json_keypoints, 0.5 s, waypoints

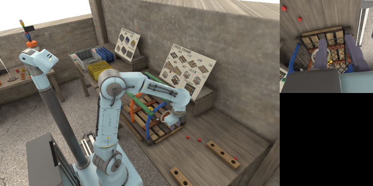R 449 -69 266, 1 1 -100, -100 -1 -1, 32. Base. Camera -6 -510 950, 39 70 -60, 84 -53 -8
{"arm": {"points": [447.6, -71.0, 386.3, 474.6, -69.1, 266.5, 422.7, -69.7, 266.1]}, "base": [0.0, 0.0, 0.000]}

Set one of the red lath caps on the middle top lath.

{"arm": {"points": [589.5, -85.2, 259.5, 616.0, -83.5, 139.6, 564.1, -84.0, 139.4]}}
